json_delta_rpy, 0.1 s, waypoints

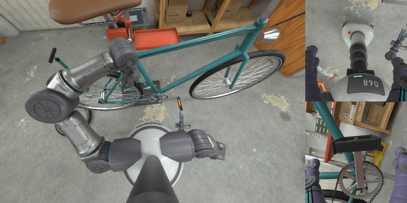R 222 -249 745, 98 -19 7, 0 -34 -94, 83, tips 0 -50 96, 8 49 97, -8 49 97. L 268 43 1130, 0 0 -100, 0 -100 0, 83, tips 0 50 96, 8 -49 97, -8 -49 97. Camera 38 -7 1503, 39 -5 -92, -12 -99 0

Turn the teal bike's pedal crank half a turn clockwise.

{"right": {"position": {"x": 35.6, "y": -6.3, "z": 4.0}, "rotation": {"roll": -0.4, "pitch": 0.0, "yaw": 0.4}, "thumb": {"thumb_x": 0.0, "thumb_y": 0.1, "thumb_z": 0.0}, "index": {"index_x": 0.0, "index_y": 0.0, "index_z": -0.1}, "middle": {"middle_x": 0.0, "middle_y": 0.8, "middle_z": 0.2}}, "left": {"position": {"x": 0.0, "y": 0.4, "z": 0.0}}}
